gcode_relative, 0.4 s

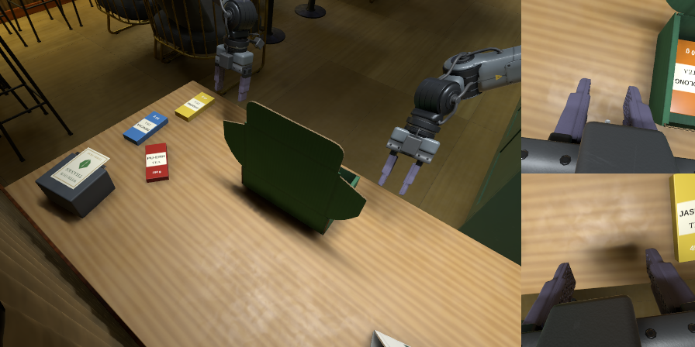R 167 -297 116, 24 2 -97, -2 -100 -3, 78. L 225 220 124, 60 6 -80, -3 -100 -9, 38. Base. Camera 775 205 678, -55 -34 -77, -57 82 5

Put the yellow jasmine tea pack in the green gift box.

T1 G91 G1 X-29.6 Y-100.7 Z1.2 A-1.2 B-0.1 C0.0 S78.4
